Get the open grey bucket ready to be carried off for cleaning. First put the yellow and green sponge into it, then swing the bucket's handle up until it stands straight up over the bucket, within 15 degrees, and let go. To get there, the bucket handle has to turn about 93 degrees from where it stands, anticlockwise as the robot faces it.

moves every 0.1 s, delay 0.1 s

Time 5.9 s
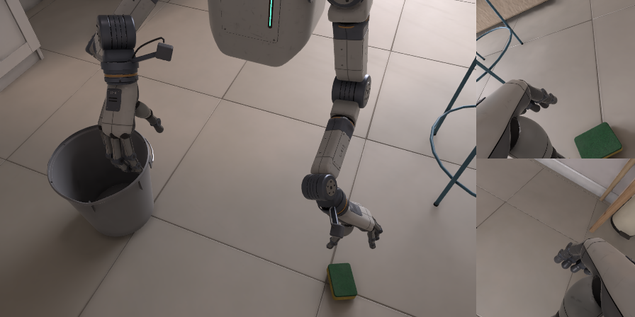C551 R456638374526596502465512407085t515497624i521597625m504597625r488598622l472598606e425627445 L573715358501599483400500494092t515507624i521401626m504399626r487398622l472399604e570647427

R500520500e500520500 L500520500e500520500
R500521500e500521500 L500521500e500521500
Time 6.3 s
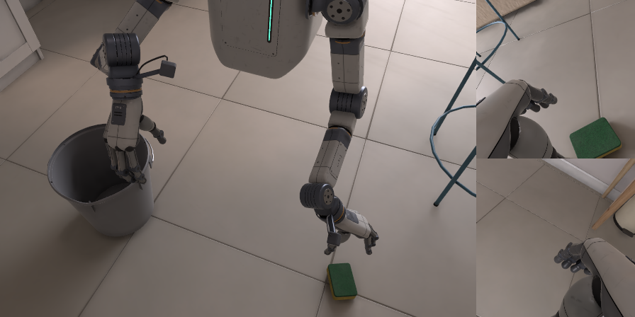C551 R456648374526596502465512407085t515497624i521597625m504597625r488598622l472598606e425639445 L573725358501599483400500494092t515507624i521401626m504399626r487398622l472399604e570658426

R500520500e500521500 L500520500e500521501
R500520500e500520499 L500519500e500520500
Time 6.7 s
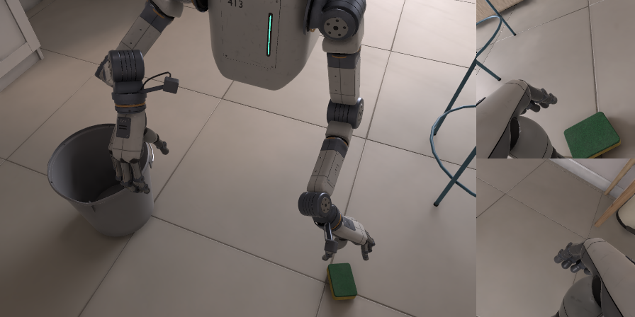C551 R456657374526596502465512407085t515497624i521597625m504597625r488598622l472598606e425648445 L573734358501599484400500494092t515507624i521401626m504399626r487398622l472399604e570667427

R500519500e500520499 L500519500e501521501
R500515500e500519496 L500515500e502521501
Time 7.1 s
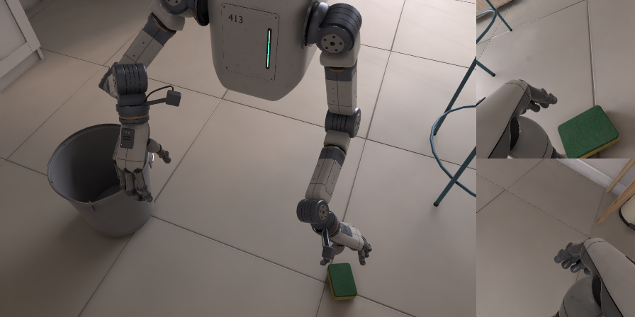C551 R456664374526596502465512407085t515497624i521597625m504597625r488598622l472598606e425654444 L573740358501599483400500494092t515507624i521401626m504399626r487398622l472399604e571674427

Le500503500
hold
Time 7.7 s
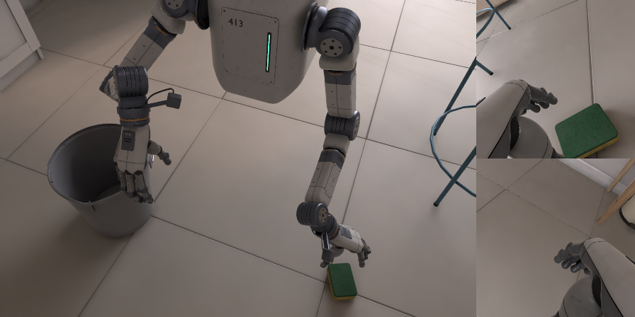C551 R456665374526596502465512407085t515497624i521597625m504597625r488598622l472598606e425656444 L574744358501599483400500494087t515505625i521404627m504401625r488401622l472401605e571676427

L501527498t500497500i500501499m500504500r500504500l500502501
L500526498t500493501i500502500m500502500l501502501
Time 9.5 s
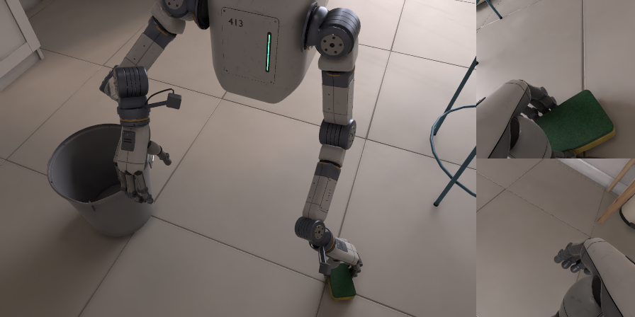C551 R456665374526596502465512407085t515497624i521597625m504597625r488598622l472598606e425656444 L574759357501598483400500493053t515490625i521421625m504421626r488425622l473424609e566677419

Lt500487499i500507499
Lt500488499i500507500m500504499r500503500l500502500
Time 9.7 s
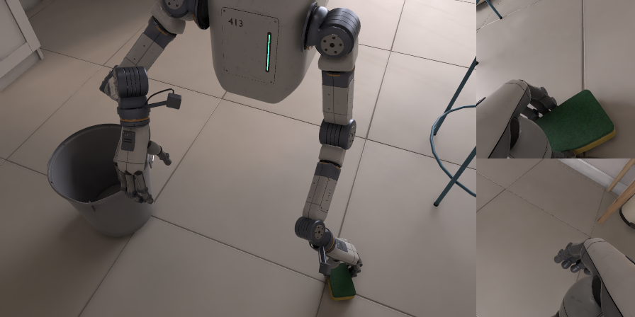C551 R456665374526596502465512407085t515497624i521597625m504597625r488598622l472598606e425656444 L574759357501598483400500493049t516487624i521423625m504423625r487426622l473425609e566677419

Lt500488499i500507500m500505500r500504500l500503500
Li500507499m500505499r500505500l500503500
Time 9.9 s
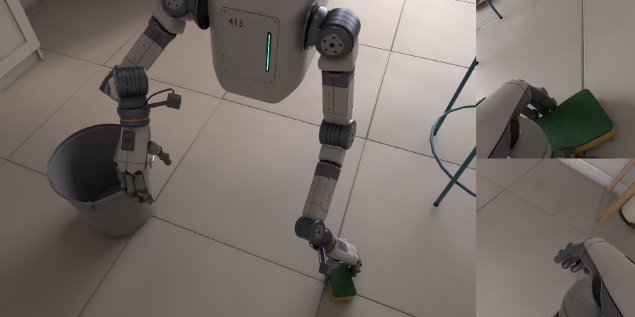C551 R456665374526596502465512407085t515497624i521597625m504597625r488598622l472598606e425656444 L574759357501598483400500493045t516485624i521425625m504424625r487427622l473426609e566677419

Lt500489498i500507499m500505499r500505500l500503500
Lt500490499i500507499m500505499r500505499l500503500
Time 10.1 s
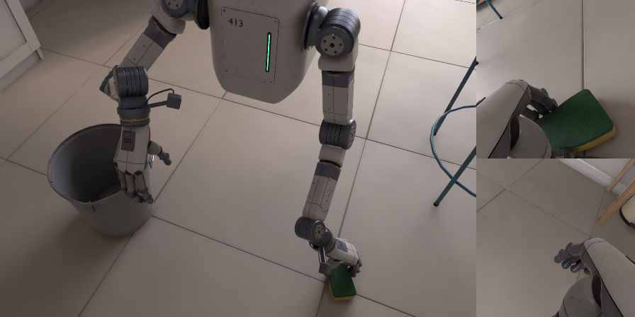C551 R456665374526596502465512407085t515497624i521597625m504597625r488598622l472598606e425656444 L574759357501598483400500493043t516484624i521427625m504426625r487429622l473428609e566677419

L500498500t500493499i500505500m500504500
L498488500500503501500t499495500i500504500m500503500l500502500
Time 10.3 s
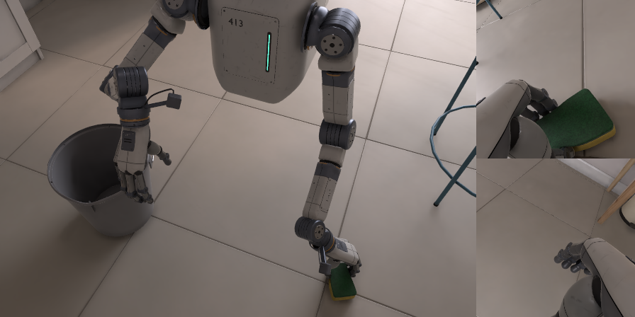C551 R456665374526596502465512407085t515497624i521597625m504597625r488598622l472598606e425656444 L574758357501598483400500493041t516483624i521428625m504428625r487431622l473431609e567677419

L495477501499507502500t499496500r500504500
L487467502498511505500l500502500
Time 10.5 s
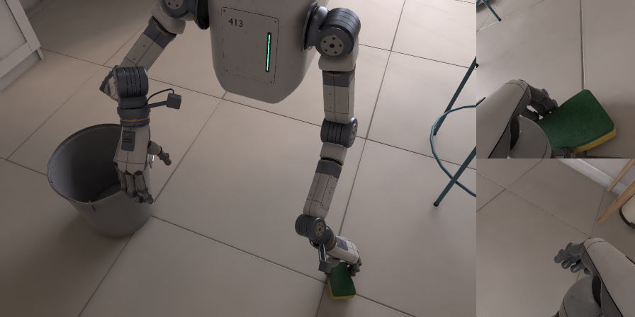C551 R456665374526596502465512407085t515497624i521597625m504597625r488598622l472598606e425656444 L573754357499598482400498498043t516485625i521427626m504428625r487431622l472431609e569676423

L478461503497515507500t499495500i500503500
L471461504496517508500
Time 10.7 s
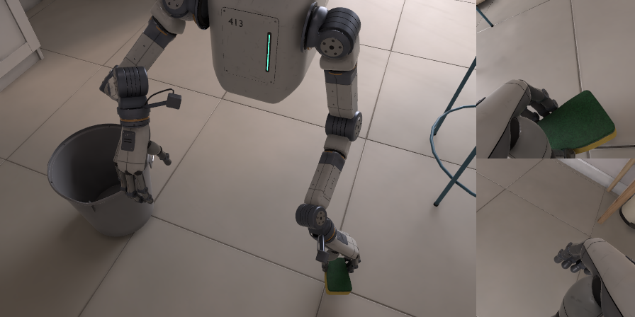C551 R456665374526596502465512407085t515497624i521597625m504597625r488598622l472598606e425656444 L570747357493598481400495506043t516486625i521428626m504428625r487432622l472432609e572676426

L467463504495519508500t499495500e519493518
L465467504495520509500e519493513
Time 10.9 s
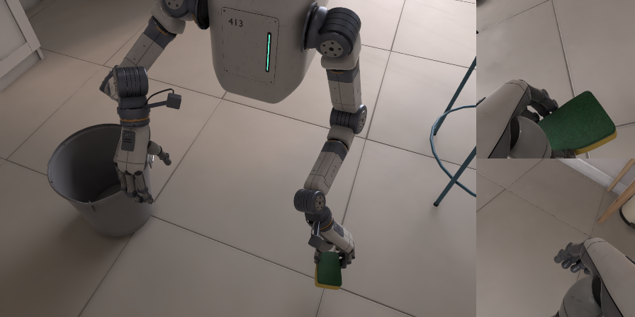C551 R456665374526596502465512407085t515497624i521597625m504597625r488598622l472598606e425656444 L563739358485597479402489519045t515487625i521427626m504428625r487433622l472433609e575675431

L464470504495521509500t500494499i500503499e517493511
L464472504495521510500e515493508
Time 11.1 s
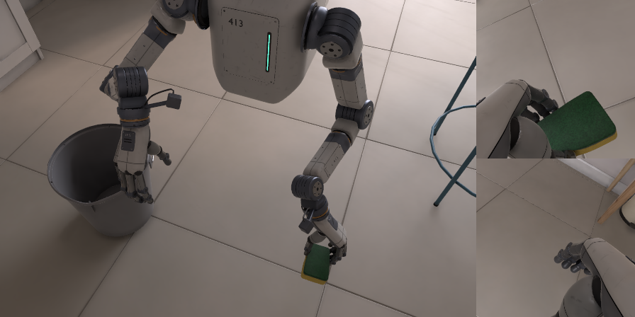C551 R456665374526596502465512407085t515497624i521597625m504597625r488598622l472598606e425656444 L555732359476595478407484534045t515488625i521427626m504428625r487433622l472433609e580674434

L463474504495522510500t500494499e515493504
L463476504495521510500e514493501
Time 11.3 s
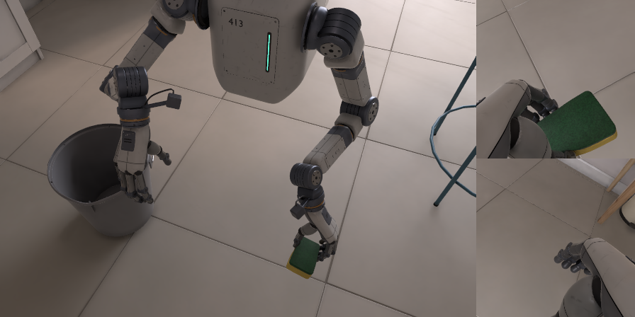C551 R456665374526596502465512407085t515497624i521597625m504597625r488598622l472598606e425656444 L547726360466592480415480549046t516488625i521427626m504428625r487433622l472433609e583672436

L464477504495521510500
L465479504495521509500t499493500
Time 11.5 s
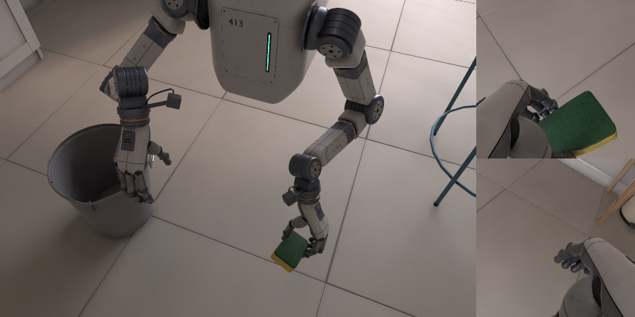C551 R456665374526596502465512407085t515497624i521597625m504597625r488598622l472598606e425656444 L538720361457588482426476563046t516489625i521427625m504428625r487433622l472433609e586671436

L463480504495522510500t499492500
L464480503495521510500
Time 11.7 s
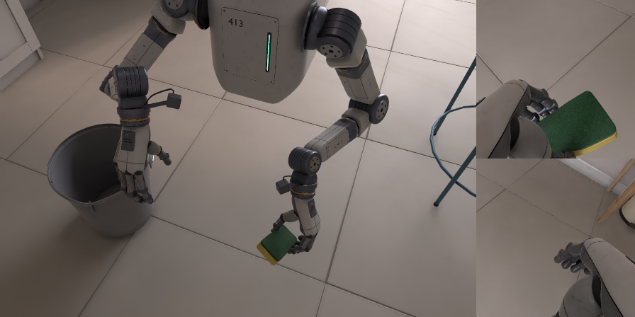C551 R456665374526596502465512407085t515497624i521597625m504597625r488598622l472598606e425656444 L528715362446583488442474577046t516489625i521427625m504428625r487433622l472433609e589669435

L464480504495521509500
L462481504495521509500e507496481
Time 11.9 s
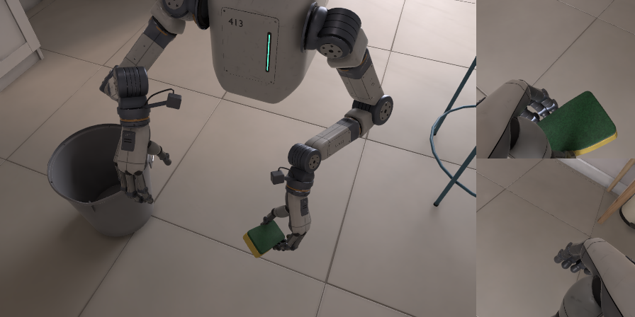C551 R456665374526596502465512407085t515497624i521597625m504597625r488598622l472598606e425656444 L522711363441580493453473584046t515488625i521427625m504428625r487433622l472433609e590669434

L461481504496521510500
L461482504496521510500
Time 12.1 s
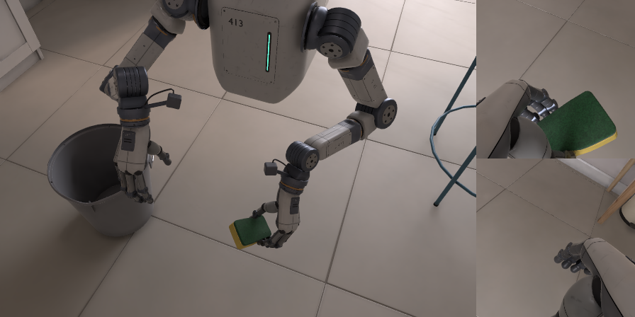C551 R456665374526596502465512407085t515497624i521597625m504597625r488598622l472598606e425656444 L513707364435576500469474591046t515488625i521427625m504428625r487433622l472433609e591668430

L459482505495521510500t500494500
L456482505495521509500
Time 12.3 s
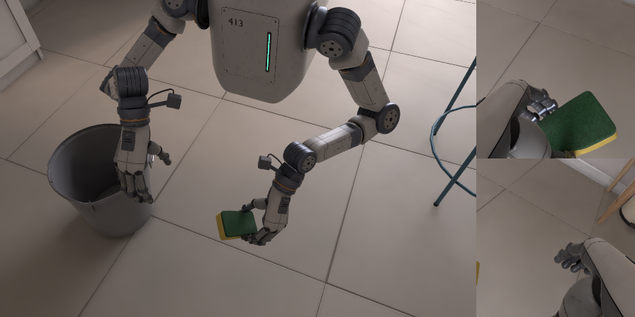C551 R456665374526596502465512407085t515497624i521597625m504597625r488598622l472598606e425656444 L504703365430571508486475596046t515488625i521427625m504428625r487433622l472433609e592667425

L456481505495520509500
L455482506496519509500
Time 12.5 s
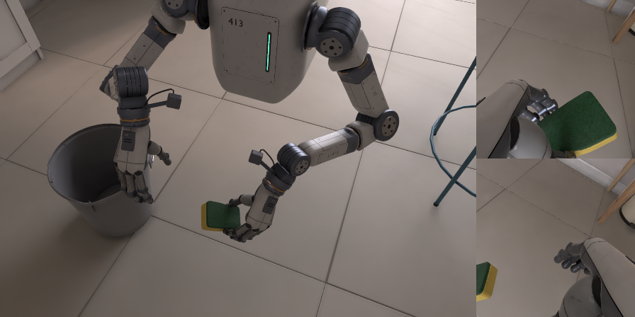C551 R456665374526596502465512407085t515497624i521597625m504597625r488598622l472598606e425656444 L494699367428567517503479598046t516489625i521427625m504428625r487433622l472433609e590668419

L455483507496517508500t499492499
L459485507496515507500t499491499
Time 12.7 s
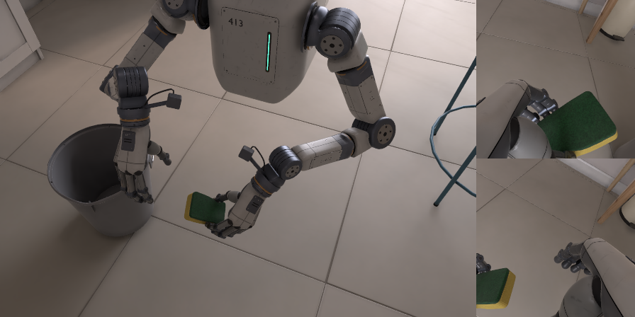C551 R456665374526596502465512407085t515497624i521597625m504597625r488598622l472598606e425656444 L484695369427563525518482597046t516489625i521427625m504428625r487433622l472433609e586669413

L465488507497512506500i500504500
L474491505498508504500i500503500
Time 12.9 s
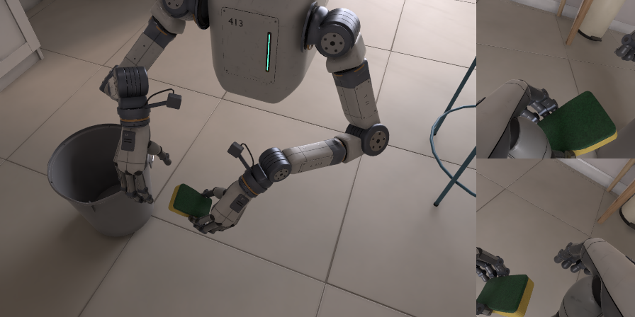C551 R456665374526596502465512407085t515497624i521597625m504597625r488598622l472598606e425656444 L474691371427560532531487594045t515488625i521427626m504428625r487433622l472433609e579670407

L482494504499505502500t500493500e489500489
L490497502t500494500
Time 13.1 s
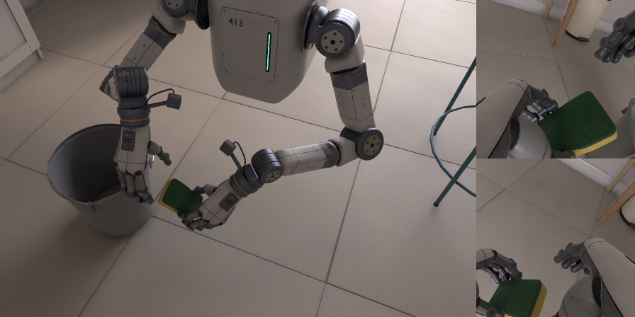C551 R456665374526596502465512407085t515497624i521597625m504597625r488598622l472598606e425656444 L471690372427559534534488593045t515487625i521427626m504428625r487433622l472433609e577670406

hold
hold
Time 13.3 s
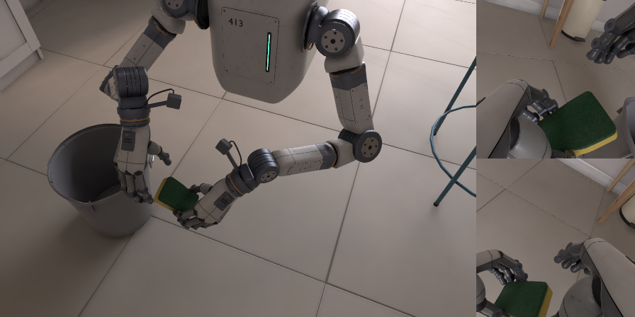C551 R456665374526596502465512407085t515497624i521597625m504597625r488598622l472598606e425656444 L469689372427559535535488593046t516488625i521427626m504428625r487433622l472433609e576670404

hold
R501508503500500498500t500505501i500497501m500499500r500497500l501498501
R502516505500500497500t500510501i500495501m500498500
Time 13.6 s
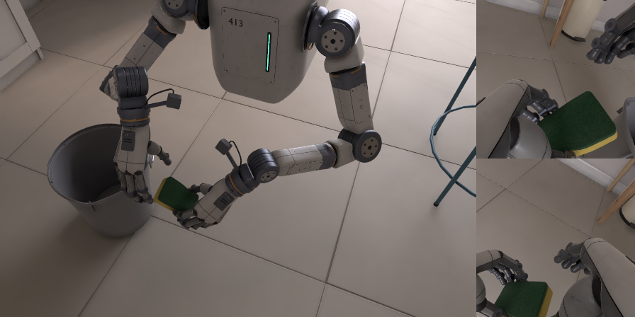C551 R456665374526596502465512407085t515497624i521597625m504597625r488598622l472598606e425656444 L469689372427559535535488593046t516488625i521427626m504428625r487433622l472433609e576670404

R504523506500500495500t500504500i500498500m500499500r500498500
R506525504500501495500t500506500i500497500m500498500
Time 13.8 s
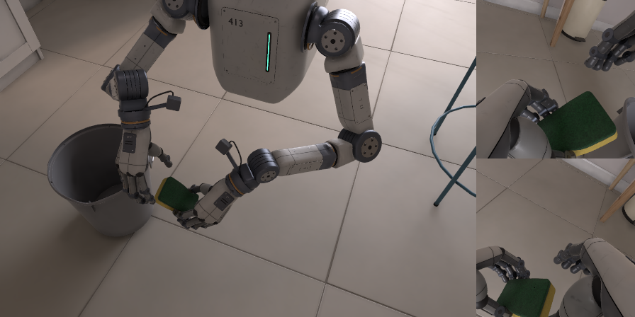C551 R457669375529596502465513407076t515503625i521593626m504595625r488595622l473596607e426659449 L469689372427559535535488593046t516488625i521427626m504428625r487433622l472433609e576670404

R506524503500501497500t500496499i500501499m500499500
R506520502500500499500t500496500i500501500
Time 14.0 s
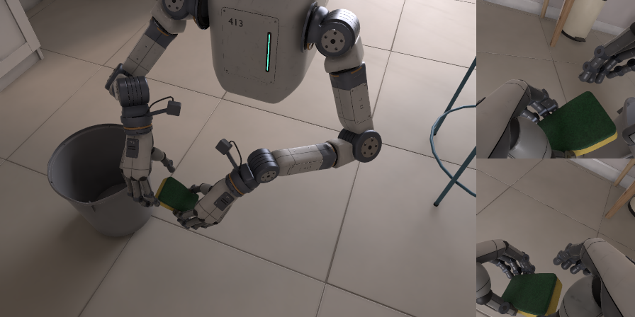C551 R458673376532595502465514407075t515504625i521593626m504595625r488595622l473596607e426660451 L469689372427559535535488593046t516488625i521427626m504428625r487433622l472433609e576670404

R505514501 Lt499494500
R504510500
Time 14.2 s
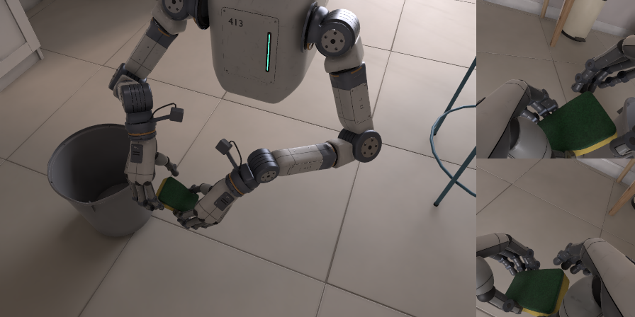C551 R460678377533594502465514407077t515502624i521593625m504594625r488595622l473596607e427662454 L469689372427559535535488593046t516488625i521427626m504428625r487433622l472433609e576670404

R502506500
hold
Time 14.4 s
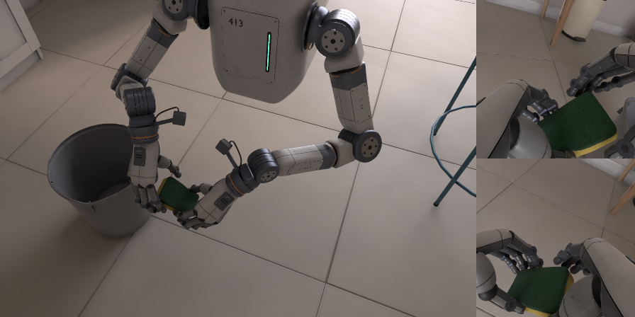C551 R460680377533594502466514407080t515500625i521594626m504594625r488595622l473596607e428662454 L469689372427559535535488593047t516489625i521427626m504428625r487433622l472433609e576670404

hold
Rt500505500i500495500m500494500r500494500l500495502
Rt500511500i500489500m500488500r500488500l500489502
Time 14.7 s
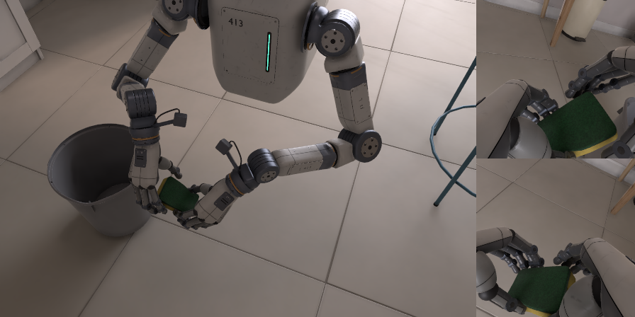C551 R461681377533594502466514407080t515500625i521594626m504594625r488595622l473596607e428663455 L469689372427559535535488593047t515489625i521427626m504428625r487433622l472433609e576670404

Rt500511500i500489500m500488500r500488500l500489502
Rt500510500i500490500m500488500r500488500l500488500
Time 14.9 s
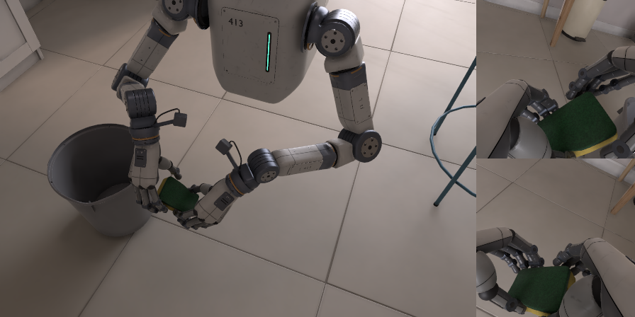C551 R461681377533594502466514407069t515504625i521589626m504589625r488589622l473590609e428663455 L469689372427559535535488593047t515489625i521427626m504428625r487433622l472433609e576670404

Rt500510500i500491500m500495500r500495500l500495500 Lt500493499
Ri500496500m500495500r500495500l500495500
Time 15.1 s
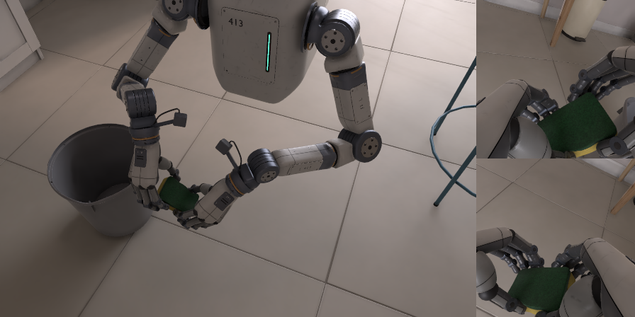C551 R461681377533594502466514407058t515509625i521583626m504582626r488582622l473582609e428663455 L469689372427559535535488593047t515489625i521427626m504428625r487433622l472433609e576670404

Rt500503500i500495500m500495500r500496500
Rt500500499i500498500m500499500r500494500l500496500
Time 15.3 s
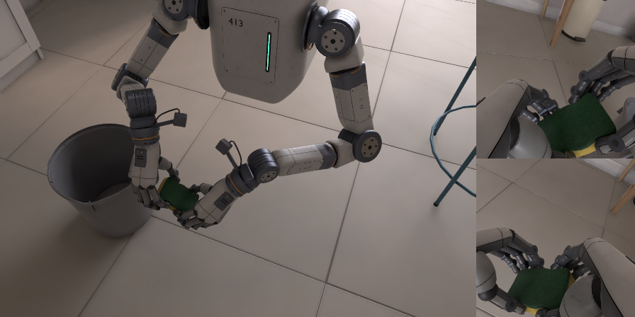C551 R461681377533594502466514407052t515512625i521579626m504580626r488579622l473579609e428663455 L469689372427559535535488593047t516489625i521427626m504428625r487433622l472433609e576670404

Rt500506499i500495499m500497499r500494500l500497500
Rt500512499i500493499m500497499
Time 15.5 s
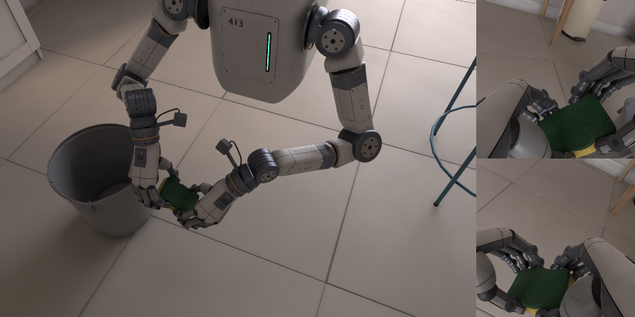C551 R461681377533594502465514407053t516511625i521578626m504579626r488577622l473577609e428663455 L469689372427559535535488593047t515489625i521427626m504428625r487433622l472433609e576670404

Rt500514499i500493499m500496499l500498500
Ri500493499m500495499r500497500l500498500
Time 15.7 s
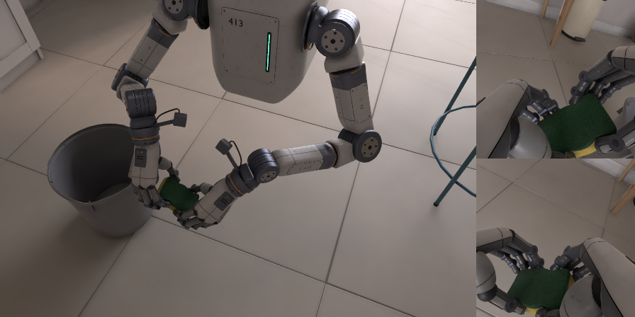C551 R461681377533594502465514407049t516513624i521576625m504578625r487574622l473575609e428663455 L469689372427559535535488593047t516489625i521427626m504428625r487433622l472433609e576670404

Rt500511498i500493499m500495499r500496500l500497500
Rt500510498i500493499m500495499r500495499l500497500
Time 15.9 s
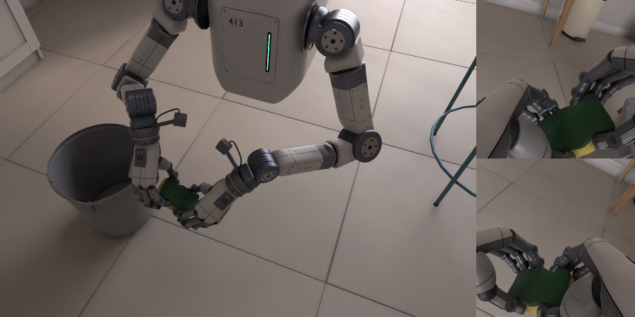C551 R461681377533594502466514407043t516517624i521574625m504577625r487573622l473574609e428663455 L469689372427559535535488593047t516489625i521427626m504428625r487433622l472433609e576670404

Rt500510499m500495500l500497500
Rt499507500r500496499 L500500500
Rt499505500i500496500r500496500l500498500 Lt499495500i500499500m500499500r500498500l500497501
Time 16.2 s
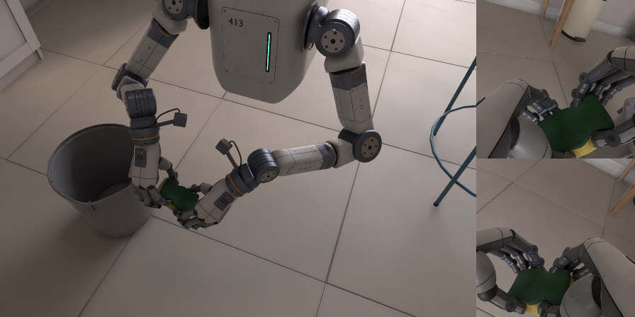C551 R461681377533594502466514407038t516520624i521572625m504574625r487571622l472571609e428663455 L469689372427559535535488593046t516489625i521427626m504428625r487433622l472433609e576670404

Rt499504500r500496500l500498500 Lt499503501i500489501m500489501r500487501l499486501
Rt499504500r500496500l500498500 Lt499511500i500480500m500479500r501477500l499476499
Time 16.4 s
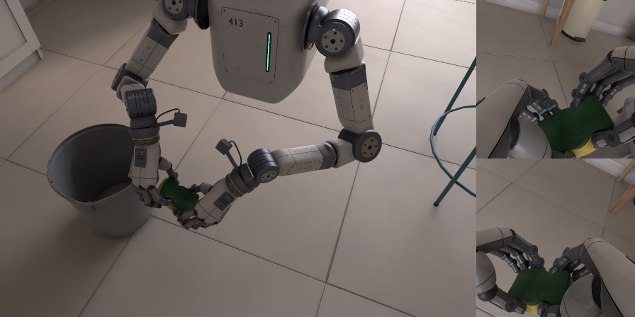C551 R461681377533594502466514407039t516518625i521572625m504574625r487570622l472570609e428663455 L469689372427559535535488593049t515490625i521426626m504426626r487431622l472431610e576670404

Rt499504500i500497500l500498500 Lt500511499i499480499m500480499r501480500l499477497
Rt499504500m500497500r501496499 Lt500510499r501485499l501487496
